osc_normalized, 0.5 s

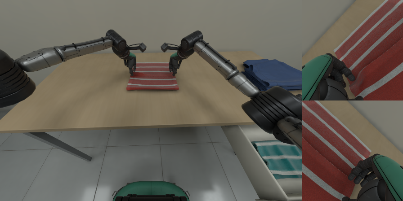R 717 -129 858, -4 0 -100, 99 12 -4, 34, tips 15 23 124, 21 71 125, 4 71 125, -12 72 122, -27 74 109. L 720 108 857, -4 0 -100, -99 15 4, 20, tips 15 -23 124, 15 -71 125, 6 -43 74, -10 -40 66, -21 -39 60. Base. Head 0 35. Camera 189 0 1197, 66 0 -75, 0 -100 0

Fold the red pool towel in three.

[0.129, -0.001, 0.092, -0.002, -0.071, -0.025, 0.41, -0.001, 0.012, 0.000, 0.000, -0.019, 0.000, 0.000, -0.009, 0.000, 0.000, -0.009, 0.000, -0.006, -0.009, 0.000, 0.131, -0.004, 0.094, -0.006, -0.074, 0.026, 0.67, 0.002, -0.008, 0.003, 0.006, 0.010, 0.003, 0.000, -0.002, 0.002, 0.001, 0.003, 0.004, -0.001, 0.006, -0.001, 0.000, 0.000, 0.000, 0.000, 0.000]
